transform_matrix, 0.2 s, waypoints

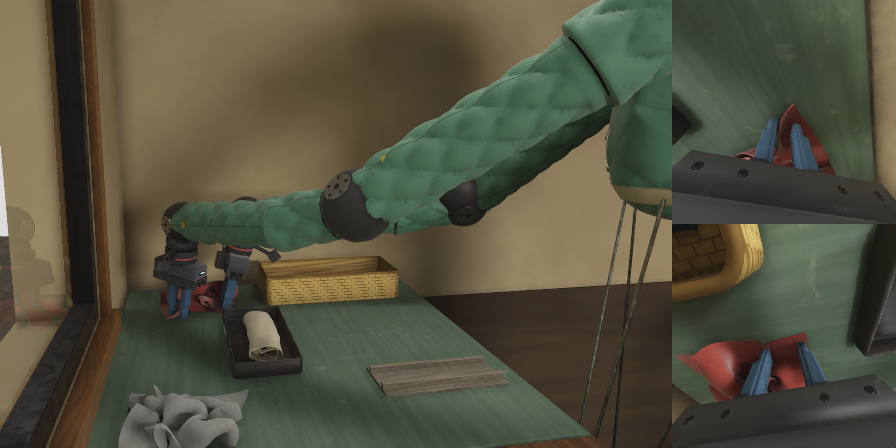R 976 30 18, 20 15 -97, -65 76 -1, 36. L 1035 128 16, 15 -6 -99, 99 2 15, 20. Base. Camera 141 1219 467, 41 -89 -18, -91 -42 1
right matrix: -0.737 -0.646 0.199 0.976 -0.627 0.764 0.154 0.030 -0.251 -0.011 -0.968 0.018; gripper: 0.036
left matrix: -0.011 0.988 0.152 1.035 0.998 0.020 -0.056 0.128 -0.058 0.151 -0.987 0.016; gripper: 0.020
base: 0.000 0.000 0.000

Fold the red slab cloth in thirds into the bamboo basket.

right matrix: -0.737 -0.646 0.198 0.976 -0.627 0.764 0.154 0.030 -0.251 -0.011 -0.968 0.018
left matrix: -0.011 0.988 0.151 1.036 0.998 0.020 -0.056 0.128 -0.058 0.150 -0.987 0.015; gripper: 0.018
